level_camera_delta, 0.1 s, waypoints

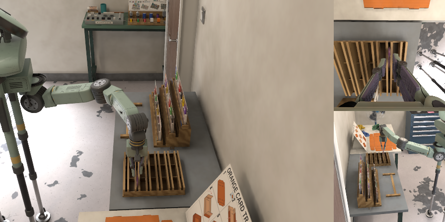R -83 1002 1090, 0 100 0, -100 0 -9, 16. Base. Camera 1108, 2 54 84, 100 -4 0

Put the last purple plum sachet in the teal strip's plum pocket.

R500509499499500500484 B500500500
